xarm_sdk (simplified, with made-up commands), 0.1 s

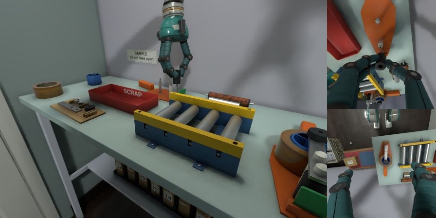R 408 -33 268, 0 0 -100, 0 100 0, 126, tips 0 -75 146, 12 74 147, -12 74 147. L 566 312 91, -9 -18 -98, 94 -35 -2, 12, tips 0 15 145, 12 -14 146, -12 -15 146. Base. Camera 165 56 188, 72 55 -42, 61 -79 0
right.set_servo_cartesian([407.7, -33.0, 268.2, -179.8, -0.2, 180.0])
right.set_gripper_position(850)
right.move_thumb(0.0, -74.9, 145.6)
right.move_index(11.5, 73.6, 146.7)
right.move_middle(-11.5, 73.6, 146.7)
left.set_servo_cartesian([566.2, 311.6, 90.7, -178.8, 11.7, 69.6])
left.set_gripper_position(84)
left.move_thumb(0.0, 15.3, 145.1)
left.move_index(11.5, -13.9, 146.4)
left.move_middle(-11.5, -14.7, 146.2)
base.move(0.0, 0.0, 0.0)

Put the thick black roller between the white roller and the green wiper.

right.set_servo_cartesian([407.7, -33.1, 268.1, -179.8, -0.2, 180.0])
left.set_servo_cartesian([566.7, 311.2, 82.2, -178.8, 11.8, 69.6])
left.set_gripper_position(0)
left.move_thumb(0.0, 5.8, 141.1)
left.move_index(11.5, -5.9, 143.4)
left.move_middle(-11.5, -7.1, 143.7)
base.move(-0.1, 0.1, 0.0)
